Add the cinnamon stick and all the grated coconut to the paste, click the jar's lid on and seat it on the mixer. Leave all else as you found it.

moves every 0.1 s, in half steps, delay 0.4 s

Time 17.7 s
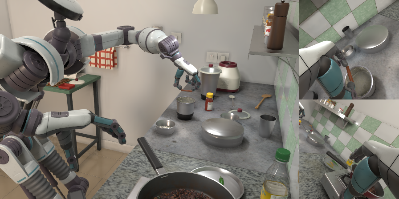C521 R467595405546588515584452526119t521486652i530630654m506630655e335492408 L550614586500600500407500536031t523477638i524407638m508445580e463560693

L498540498e500510502
L500534498t501496498i501504499m500500499e500504502
L500520498t500499500i500501500
Lt500500501i500500501m500500501
Lt499500502i499499502m500500501
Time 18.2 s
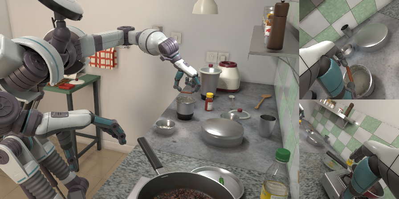C521 R467595405546588515584452526119t521486652i530630654m506630655e335492408 L550618586499600500407499536031t523477638i524407638m508445580e464562693

Lt497502503i499498503
Lt499504506i499496506m500501504
Lt499505506i499496506m500500507
Lt499503504i499497505m500500507
Li499498502m500500508
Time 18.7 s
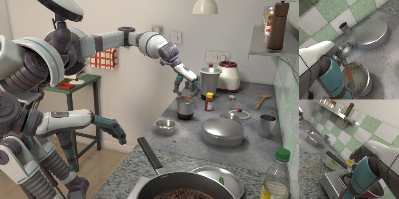C521 R467595405546588515584452526119t521486652i530630654m506630655e335492409 L550623586500600500407500536031t523478639i524407639m508445580e464562693

Lm500501506
Lt501501500m500500505
hold
hold
L500484500
